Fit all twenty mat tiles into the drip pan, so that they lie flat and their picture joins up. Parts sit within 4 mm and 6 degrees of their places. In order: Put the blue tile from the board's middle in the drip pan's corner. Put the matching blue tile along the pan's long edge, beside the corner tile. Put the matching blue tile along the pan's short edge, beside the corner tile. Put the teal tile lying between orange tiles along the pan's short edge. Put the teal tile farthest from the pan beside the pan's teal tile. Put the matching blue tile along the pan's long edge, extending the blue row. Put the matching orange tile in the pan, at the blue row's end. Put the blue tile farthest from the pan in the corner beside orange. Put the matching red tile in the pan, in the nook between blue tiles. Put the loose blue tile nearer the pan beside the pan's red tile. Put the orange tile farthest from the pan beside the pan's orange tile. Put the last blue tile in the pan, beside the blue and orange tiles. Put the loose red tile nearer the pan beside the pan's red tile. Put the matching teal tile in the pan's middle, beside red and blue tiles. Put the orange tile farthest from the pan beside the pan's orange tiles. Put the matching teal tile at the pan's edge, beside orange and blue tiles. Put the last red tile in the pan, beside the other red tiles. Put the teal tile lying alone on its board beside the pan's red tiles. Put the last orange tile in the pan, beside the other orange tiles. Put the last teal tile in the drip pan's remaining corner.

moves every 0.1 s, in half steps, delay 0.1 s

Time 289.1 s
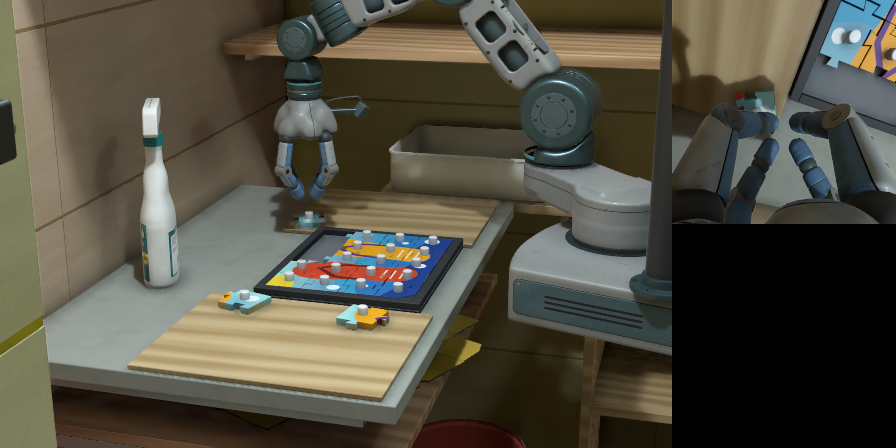C517 R481631724500600499433500426023t500479657i521500657m500521657r479500657e542538696

R502504540503494501500
R500502515
hold
R500500500500500500500
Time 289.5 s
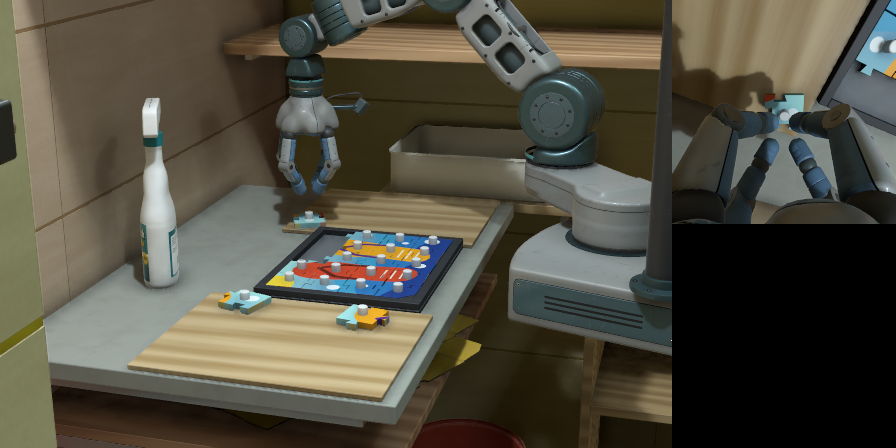C517 R481631732500600500436500423023t500479657i521500657m500521657r479500657e541541701

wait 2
R499518498
R498534496e496516506
R499546498
R500544500
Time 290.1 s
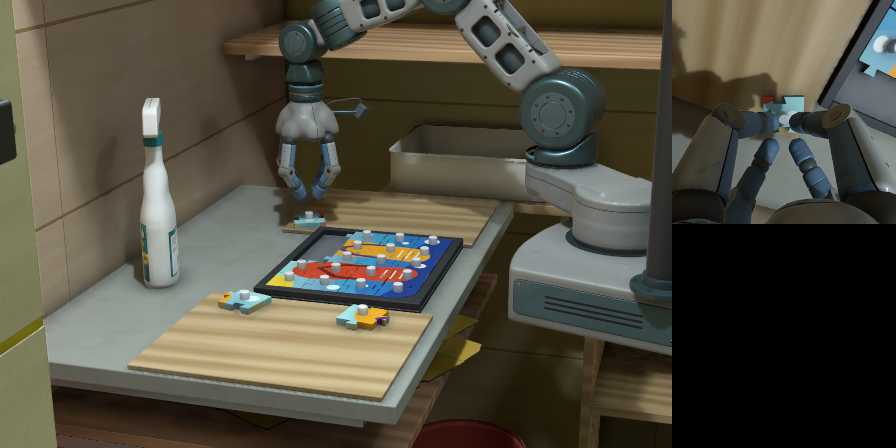C517 R481635731500600500436500423023t500479657i521500657m500521657r479500657e540542701

R500536500
R500526500
R500516500
R500508500
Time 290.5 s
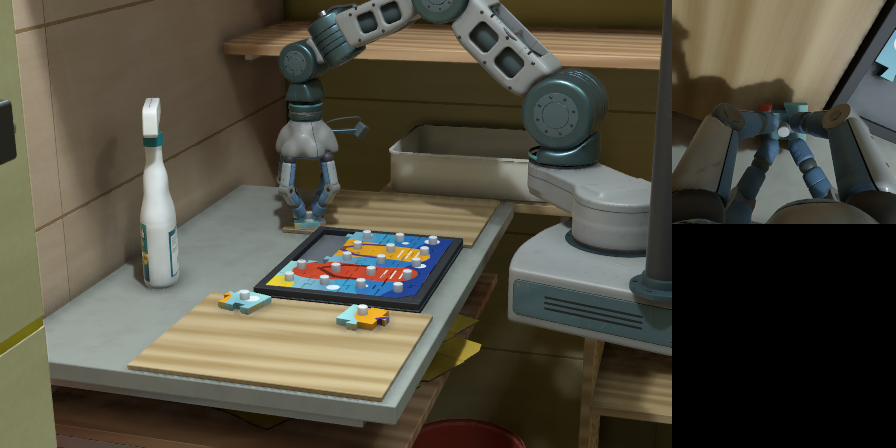C517 R481642731500600500436500423023t500479657i521500657m500521657r479500657e539545702

hold
hold
Rt500504500i496500500m500496500r504500500
hold
Rt500504500i496500500m500496500r504500500
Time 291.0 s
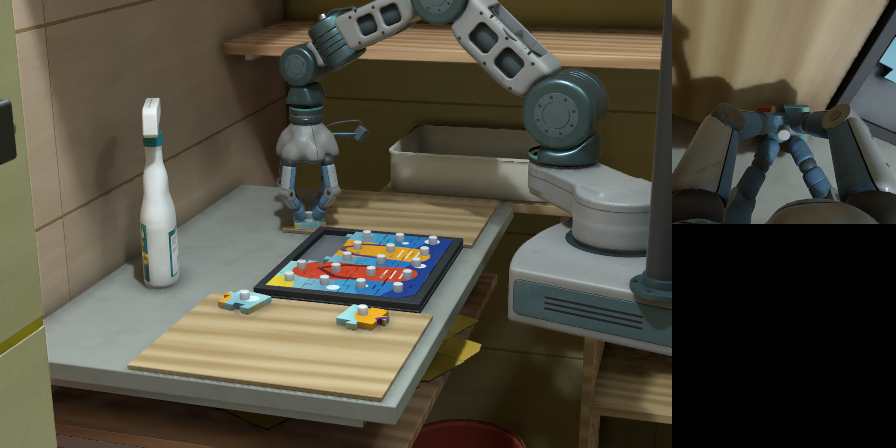C517 R481643731500600500436500423022t500480657i520500657m500521657r480500657e538546703

Rt500504500i496500500m500496500r499500500
Rt500504500i496500500m500496500
Rt500504500i496500500m500496500
Rt500499500i499500500m500499500r501500500
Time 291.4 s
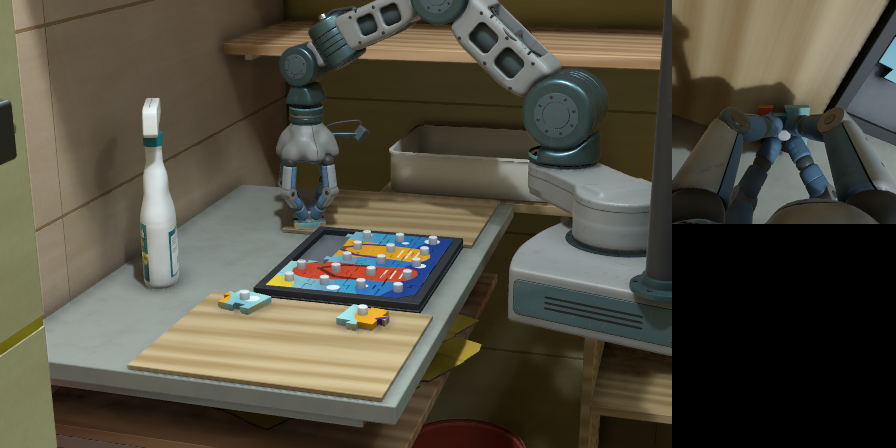C517 R481643731500600500436500423012t500485657i516500657m500516657r482500657e538546703

Rt500503498i495500497m500495497r506500498
Rt500506497i491500495m500491495r510500496
Rt500508496i489500494m500489494r511500495
Rr508500496
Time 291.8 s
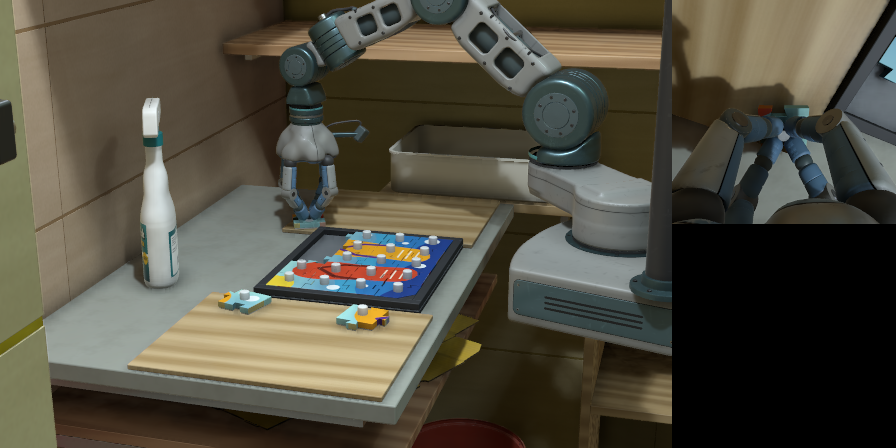C517 R481643731500600500436500423009t500486657i514500657m500514657r485500656e538546703

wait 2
R500496500
R500492500
R500482500
R500474500
R500468494500506500500
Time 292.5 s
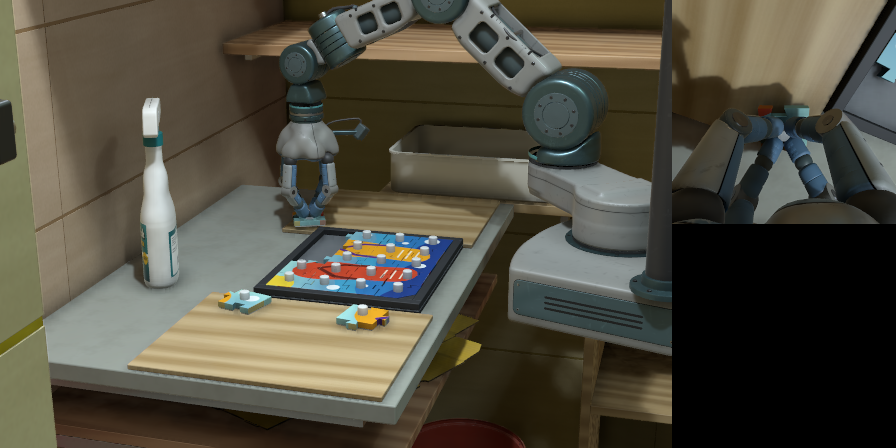C517 R481642731500600500436500423009t500486657i514500657m500514657r485500656e539545702

R500468485500516500500
R500472470500534500500
R502478454500550500500
R503486438500564500500
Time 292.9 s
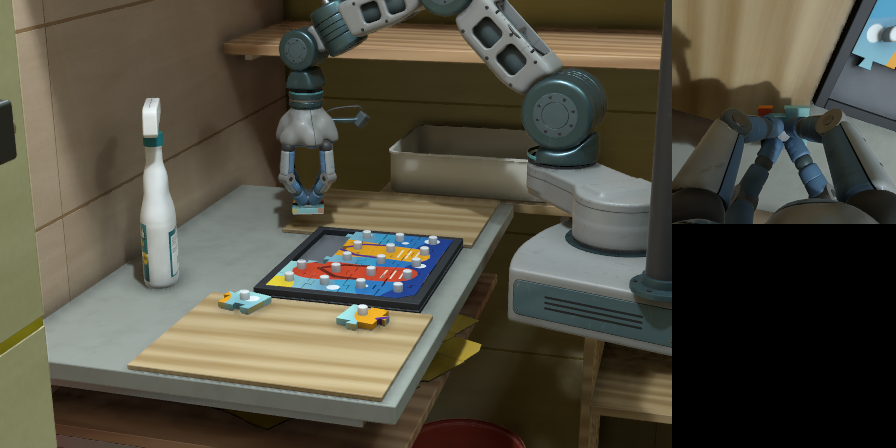C517 R481636728500600500427500432009t500486657i514500657m500514657r485500656e541541700

R502492432499574498500
R502498428499580498500
R502500428500580500500
R502498426500580500500
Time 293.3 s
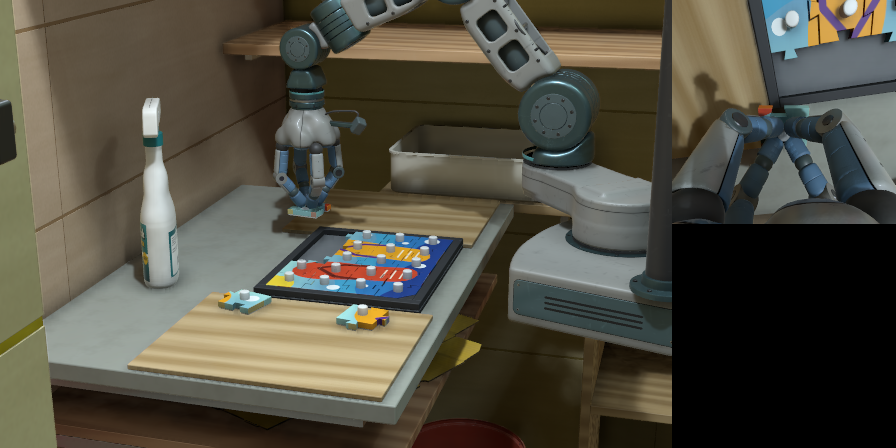C517 R482634715500600500403500476009t500486657i514500657m500514657r485500656e542536693

R502498426498580501500
R502500428498580501500
R504500427500580500500
R502500428499580498500
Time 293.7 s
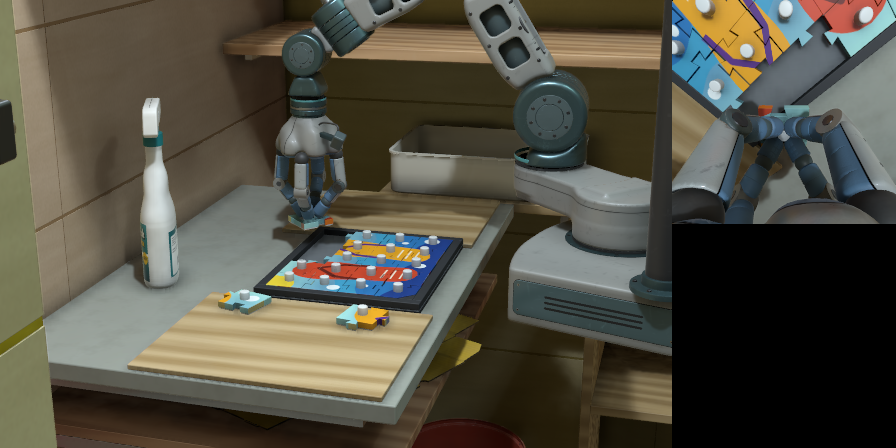C517 R483634699500600500405500533009t500486657i514500657m500514657r485500656e544532685

R502500428499580498500e502494473
R502504436498572501500
R504508446498562501500
R501512461500542500500
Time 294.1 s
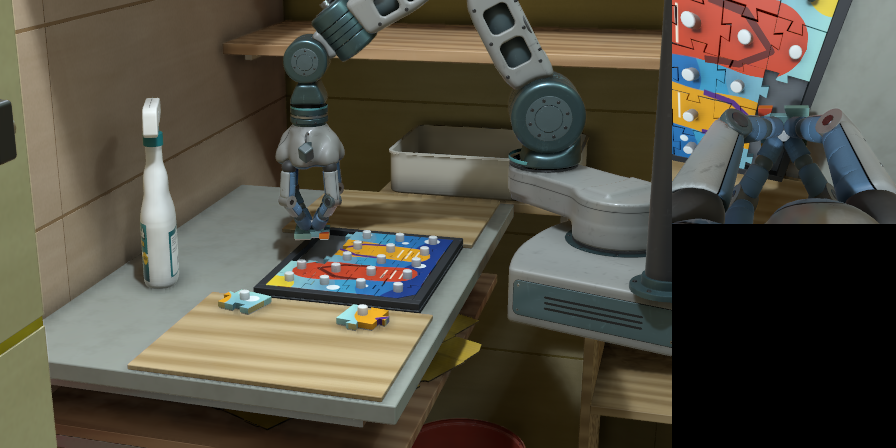C517 R484634685500600500437500578009t500486657i514500657m500514657r485500656e544530679

R499512477500526500500
R501508491
hold
hold
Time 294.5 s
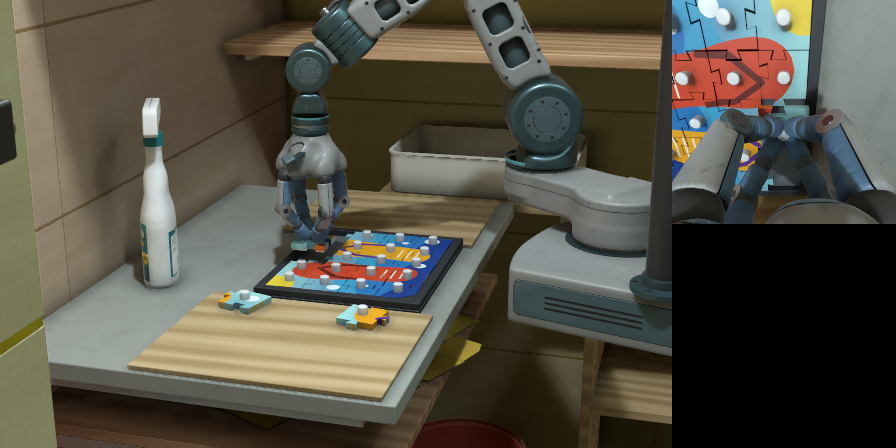C517 R484636679500600500455500590009t500486657i514500657m500514657r485500656e543530676

hold
R498512501
R498524501
R498524501
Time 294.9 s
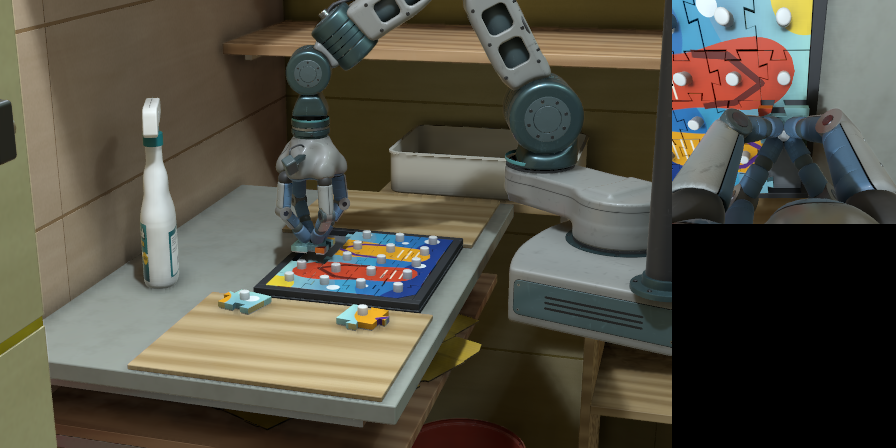C517 R484638679500600500455500589009t500486657i514500657m500514657r485500656e542530676

R501518502
R500512500
R500512500
R502512499
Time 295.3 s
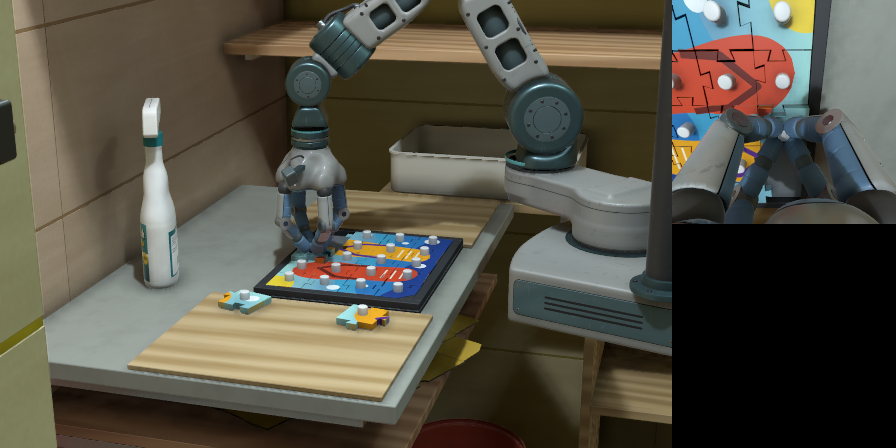C517 R483642679500600500455500589009t500486657i514500657m500514657r485500656e540532676

R502510499t500504498i494499497m501493497r504499498
R500506500i494499497m501493497r504499498
Ri494499497m501493497r504499498
Ri493499497m501493496r505499498
hold
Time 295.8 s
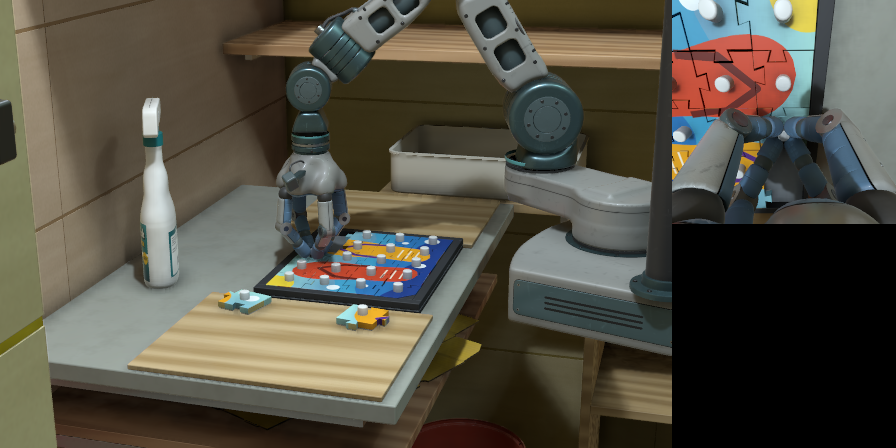C517 R483643679500600500455500589010t500486657i514500657m500514656r485500656e539532676

hold
Rt500502499i497500498m501496498r502500499
Rt500499500i501500500m500500501r500500499
Rt500498500i502500500m500502500r498500500
Rt500496500i504500500m500504500r496500500
Rt500496500m500504500r496500500
Ri503500500r498500500
Ri502500500m500503500r501500500
Rr501500500
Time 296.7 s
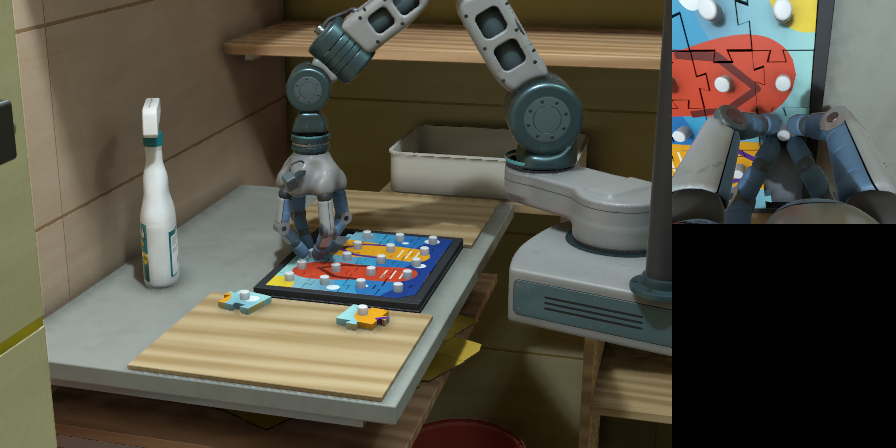C517 R483643679500600500455500589019t500481657i518500657m500519657r481500656e539532676

R500494500t500499500
R500480500
R502464495t500499500i501500500r499500500
R505454485i502500501m500501501r498500501
R511452463500502500500t500499501
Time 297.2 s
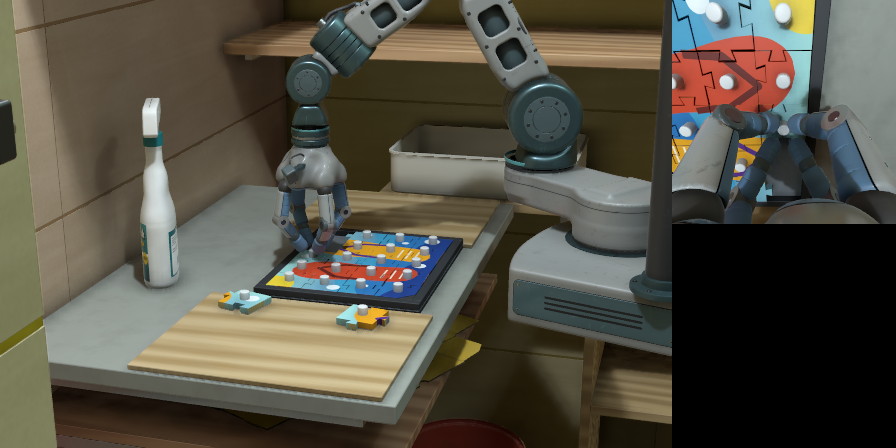C517 R484640679500600500455500589021t500480657i519500657m500520657r481500656e541531676

R516460435500504500500r498500501
R524472408499506498500
R529484388499508498500i501500500
R533494380500508500500
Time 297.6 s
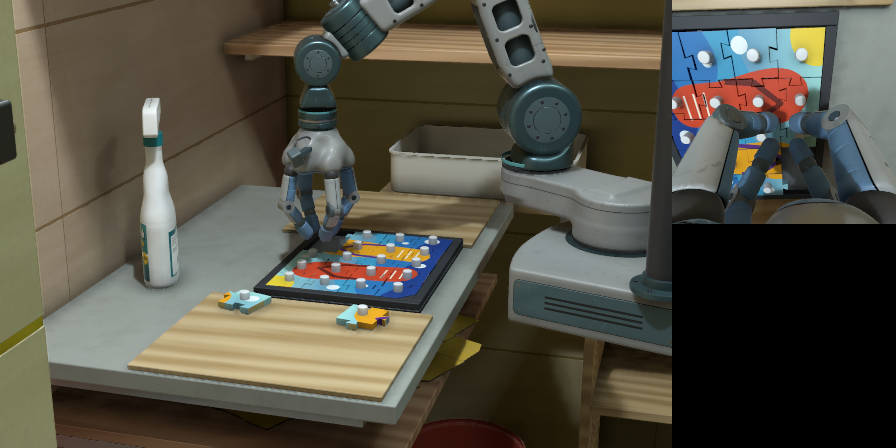C517 R487631666500600500457500591023t500479658i521500657m500521658r480500657e548527671

R534498378500508500500
R534500378499508498500
R534500378499508498500
R531500386500508500500
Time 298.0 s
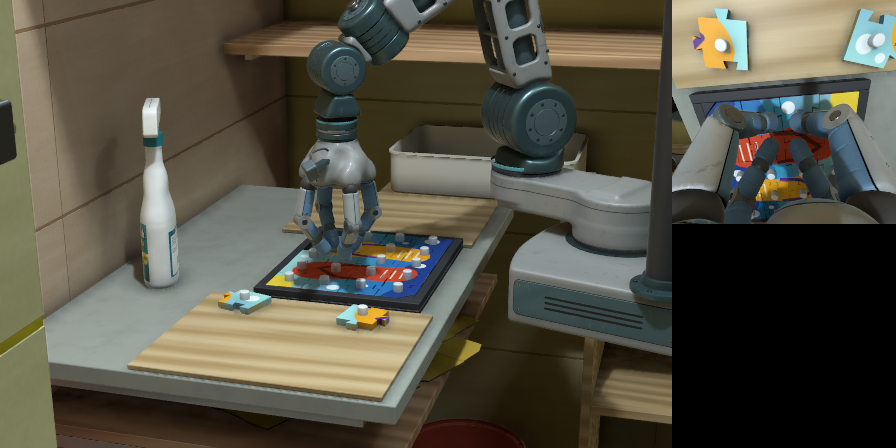C517 R495630641500600500463500593023t500479658i521500657m500521658r479500657e551525663

R527502398500508500500
R521504420499506498500
R515504448497504499500
R509502475
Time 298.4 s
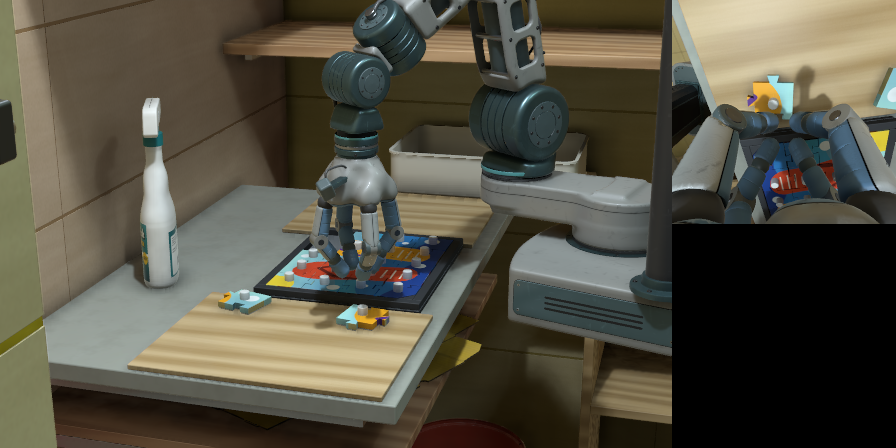C517 R501631620500600501468499595023t500479658i521500657m500521658r479500657e549525654

R503500492
hold
hold
hold
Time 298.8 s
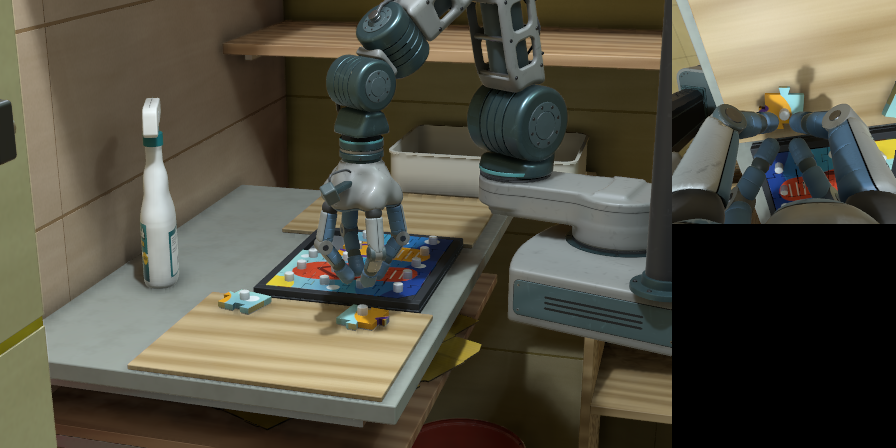C517 R502631616500600500469500595023t500479658i521500657m500521658r479500657e549525653

hold
hold
R500518500
R501536502
R501546502
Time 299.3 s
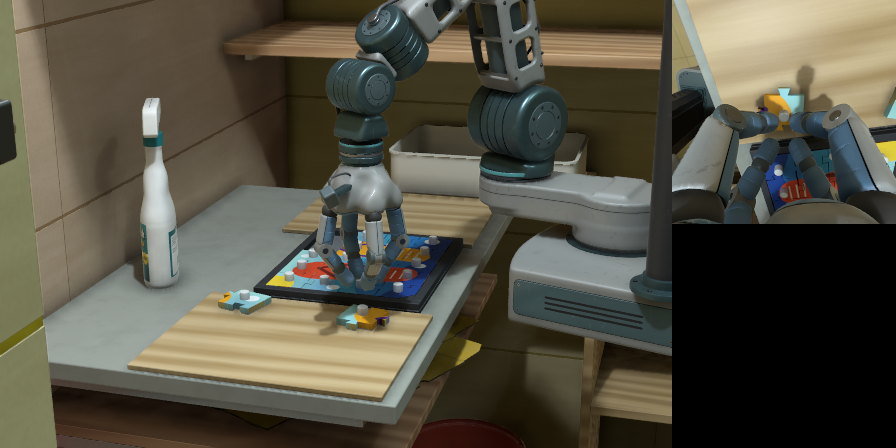C517 R502634617500600500469500595023t500479658i521500657m500521658r479500657e548525652

R500544500
R500536500
R500526500
R500514500
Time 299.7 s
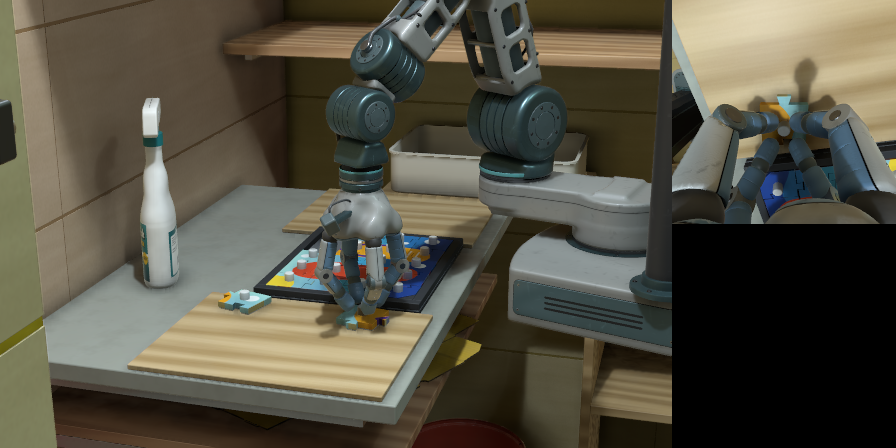C517 R502642617500600500469500595023t500479658i521500657m500521658r479500657e543527649

R500508500
hold
hold
Rt500505500i495500500m500495500r504500500
hold
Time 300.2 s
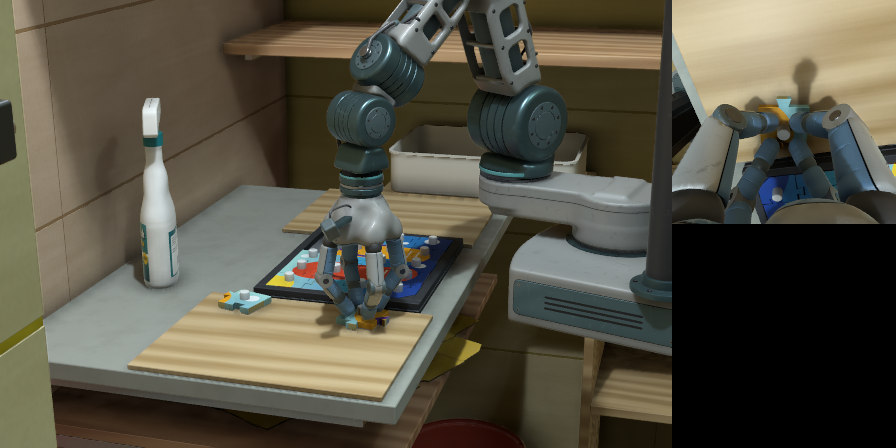C517 R502643617500600500469500595023t500479658i521500657m500521657r479500657e542527648

Rt500506500i495500500m500495500r504500500
Rt500505500i495500500m500495500r504500500
Rt500505500i495500500m500495500r504500500
Rt500500499i495500500m500499500r504500500
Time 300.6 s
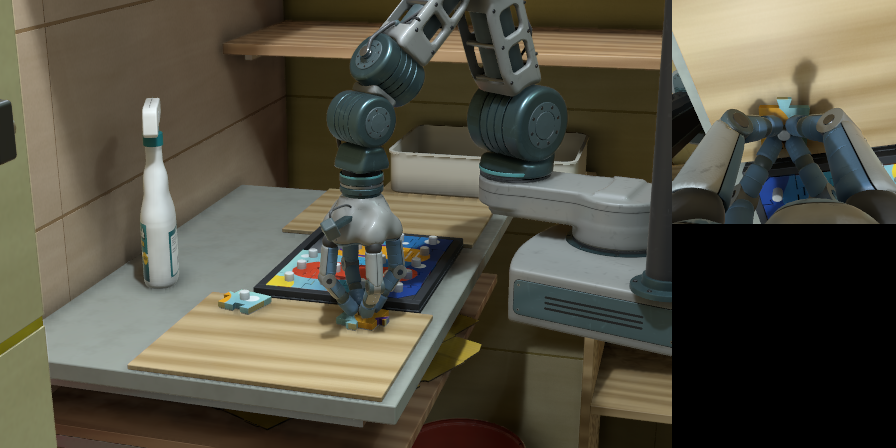C517 R502643617500600499469501595011t500485658i515500658m500516658r484500657e542527648

Rt500503498i497500498m500496498r502500499
Rt500506496i493500495m500492495r507500496
Rt500509496i489500494m500488494r511500494
Rt500509496i488500494m500488494r511500494
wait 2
R501498502
R501492502
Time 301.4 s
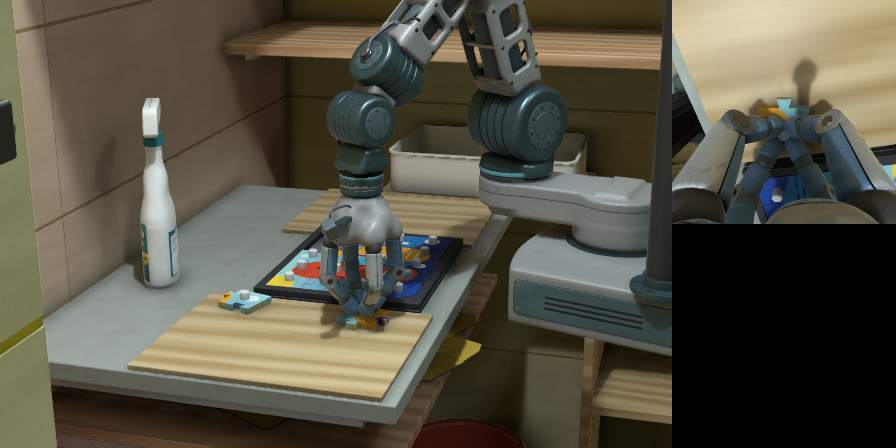C517 R502643617500600500469500595009t500486657i514500657m500514657r486500657e542527648

R500482500
R499474503
R498470510
R495468524
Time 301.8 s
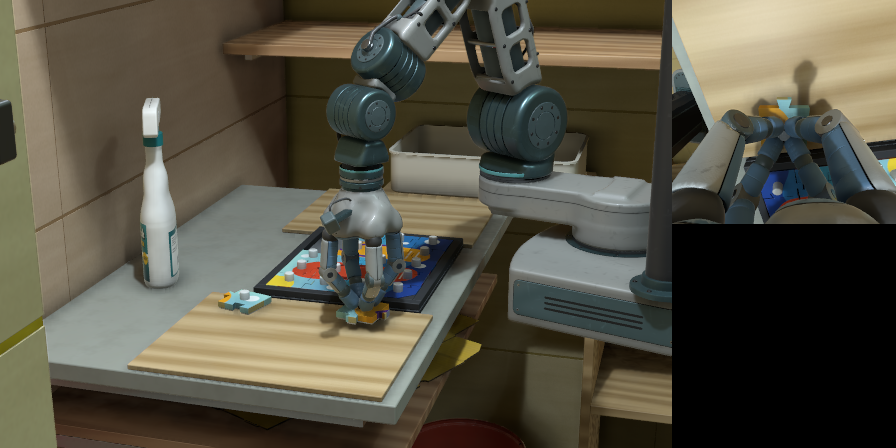C517 R502640617500600500469500595009t500486657i514500657m500514657r486500657e544526649

R493470551500498500500
R489476578500494500500
R485486604502494499500
R480494619502494499500
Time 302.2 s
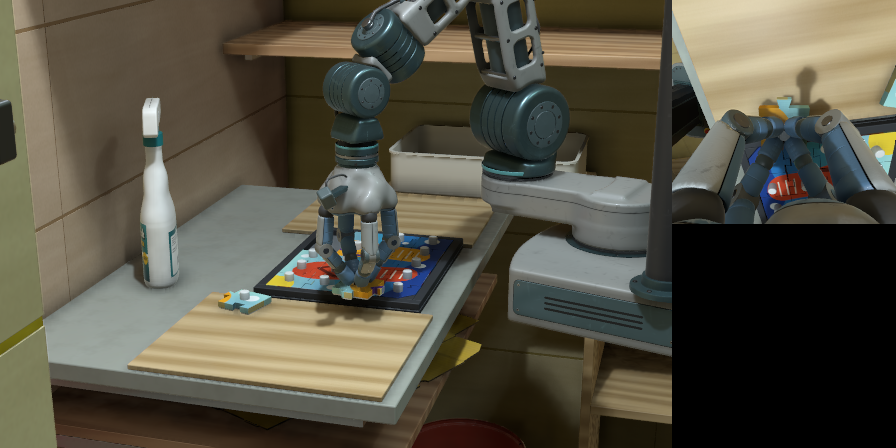C517 R500634627500600499467500594009t500486657i514500657m500514657r486500657e549525656

R480498623500492500500
R480500625500492500500
R480500625500492500500
R480500623500492500500e498510548
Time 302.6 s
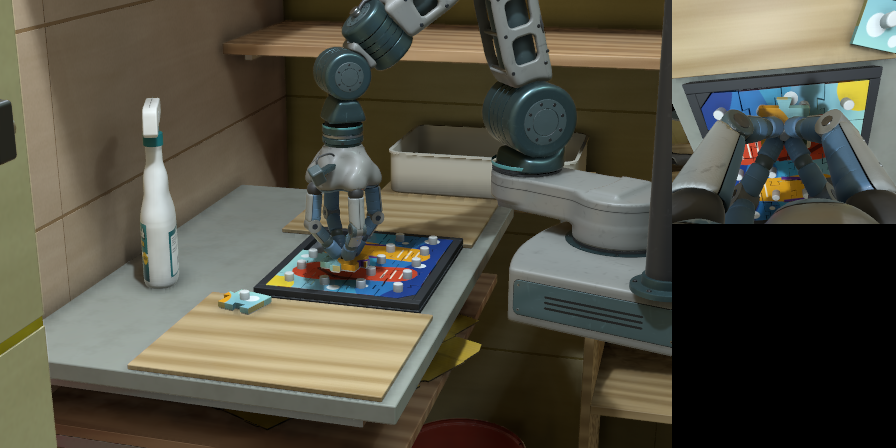C517 R495634652500600499462501593009t500486657i514500657m500514657r486500657e551525666

R481502622502492499500e495512550
R481502622503492501500e491514545
R482504609501494502500
R484508593500494500500
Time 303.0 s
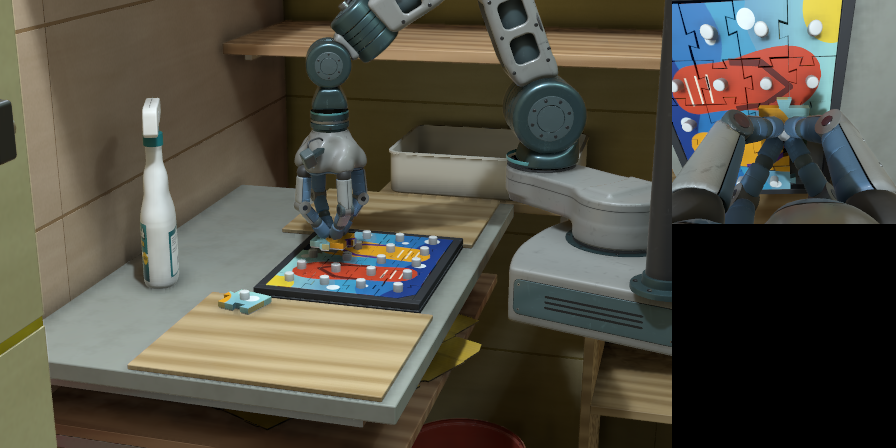C517 R491634677500600500457500590009t500486657i514500657m500514657r486500657e550527676

R490512565
R494514537
R497508514
R500502504
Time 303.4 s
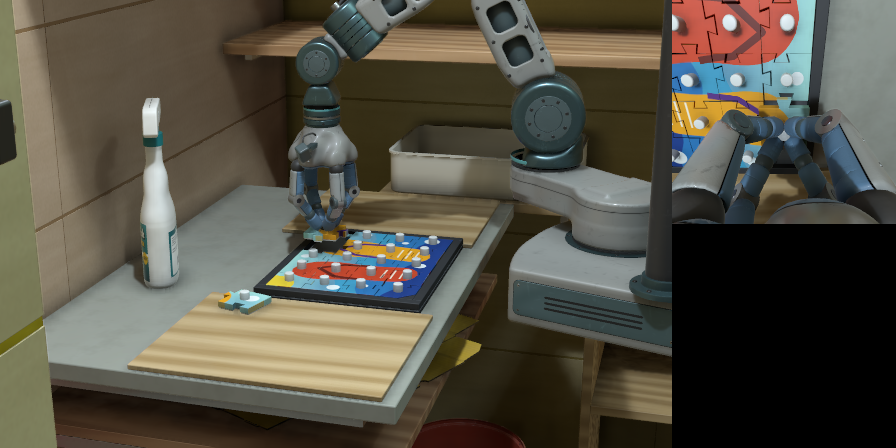C517 R488636692501600499454501589009t500487657i514500657m500514657r486500657e546530682

hold
hold
R499512498501498502500
R500524500
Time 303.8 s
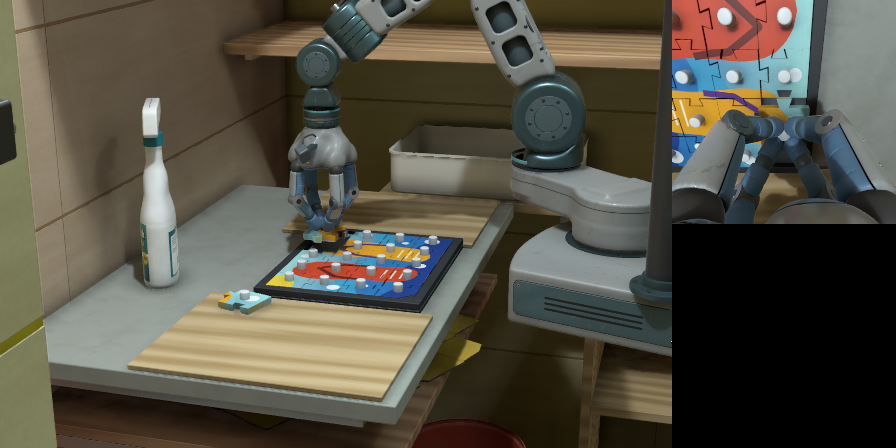C517 R488637692500600500454500589009t500487657i514500657m500514657r486500657e546530682

R500524500
R500518500
R500514500
R500514500
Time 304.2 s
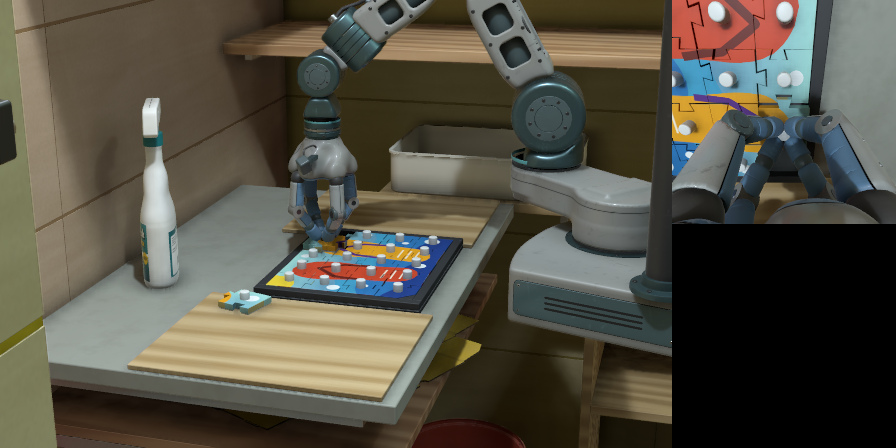C517 R488641692500600500454500589009t500486657i514500657m500514657r486500657e544531682

R500512500
R500510500
hold
hold
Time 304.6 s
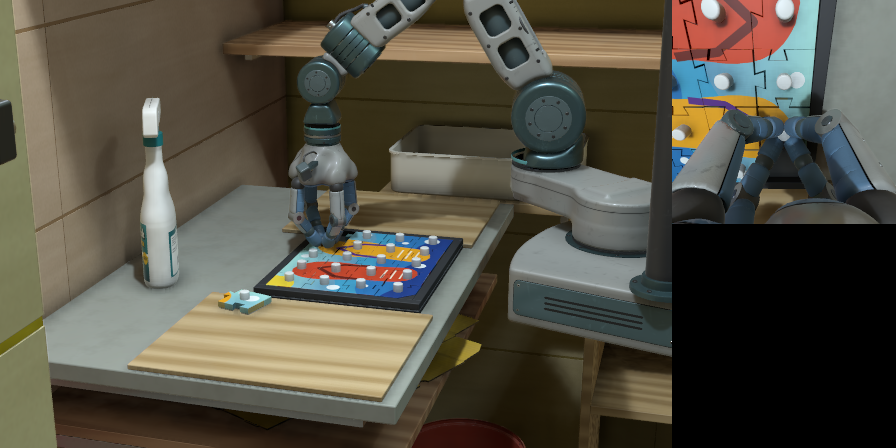C517 R488643692500600500454500589009t500487657i514500657m500514657r486500657e543532683

R500502500t500506498i491500496m500491496r509500496
Rt500502500i497500499m500497499r503500499
Rt500499500i501500500m500501500r499500500
Rt500496500i503500500m500503500r497500500
Rt500495499i505500499m500505499r495500499
Rt500493500i507500500m500507500r493500500
Rt500493500i507500500m500507500r493500500
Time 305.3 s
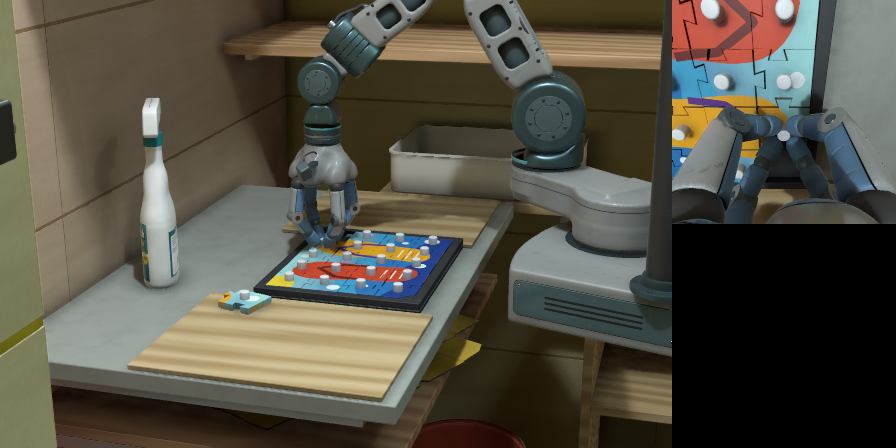C517 R488643692499600500454500589016t500483657i517500657m500518657r482500657e543532683

Rt500494501i506500501m500506501
R500500500t500496501r496500501
R500488500t500497500
R499472498t500502499i496500498m500496498r504500498
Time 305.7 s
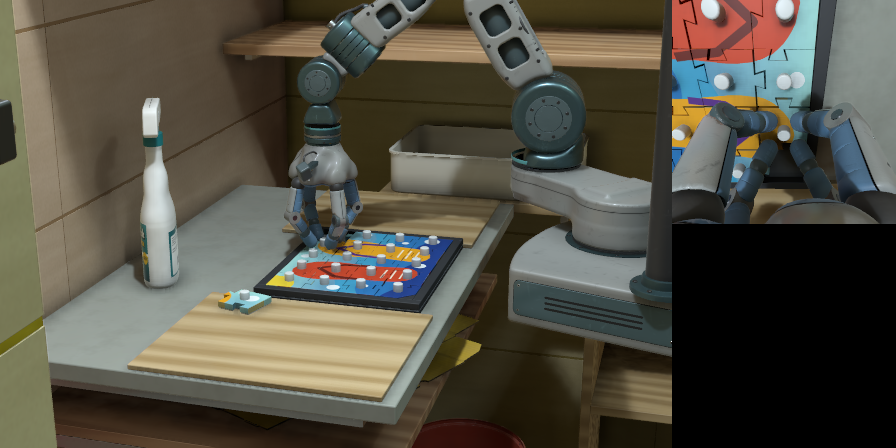C517 R488643692500600500454500589028t500477657i523500657m500524657r476500657e543532683

R496458491t500507497i490500496m500490496r510500496
R488452477499502498500t500509497i487500495m500487495r513500495
R474456452499508498500t500498501i501500501m500501501r498500501
R461464427500512500500t500499501i500500501m500500501r500500501
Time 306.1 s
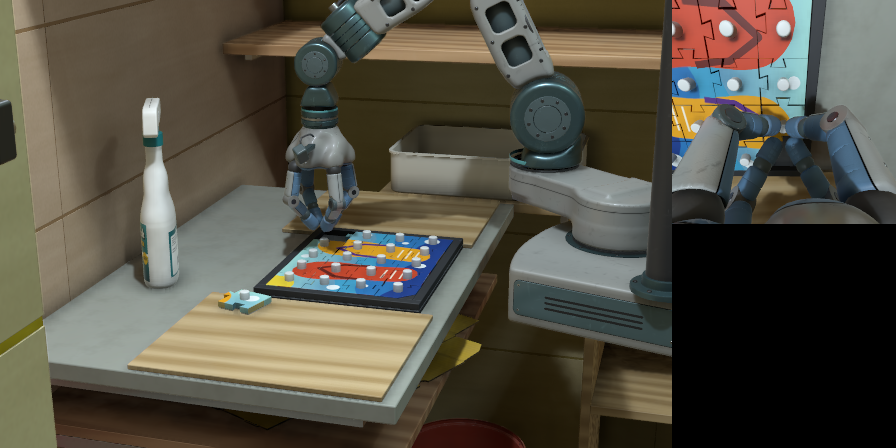C517 R486635689500600500455500589012t500483655i514500654m500514654r485500654e546530681

R451478403502514499500t500496502i507500503m500507503r494500503
R444490391500514500500i505500502
R442498386500516500500m500504502r497500502
R442498386500516500500
